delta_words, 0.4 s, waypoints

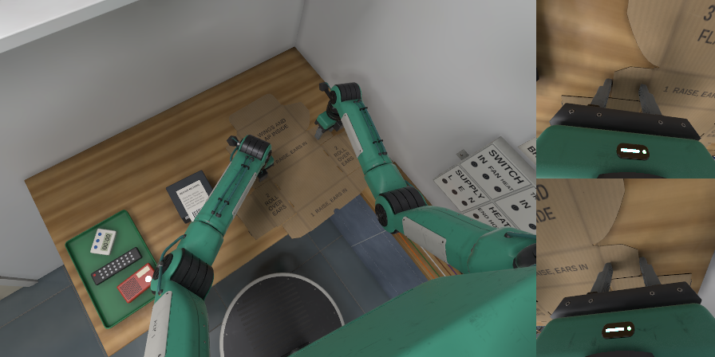R 282 975 553, -5 100 -3, 80 6 60, 50. L 39 975 373, 5 100 2, 80 -5 60, 51. Camera 1839, 8 93 35, 100 -8 0

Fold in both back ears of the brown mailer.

R left 5 up 20 near 5 cw 1 tipleft 1 close 1 L right 10 up 20 away 5 tipaway 1 cw 1 tipright 1 close 1
